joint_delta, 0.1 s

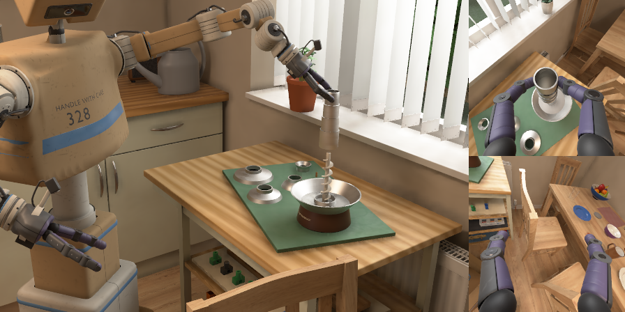R joints -30 45 57 134 -68 -6 146, 359 -423 261, 82 28 -50, 46 -84 28, 126, tips 0 -74 146, 0 74 147. L joints 109 36 -90 74 -66 -21 -143, 648 321 393, 75 5 -66, 7 -100 0, 31, tips 0 23 145, 0 -25 146. Torso joints 561. Base. Camera 857 -1149 776, -29 89 -36, 95 32 1

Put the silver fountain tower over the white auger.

R500500501500500501500500 L495478500494500494510485t500471486i500544476 B500500500
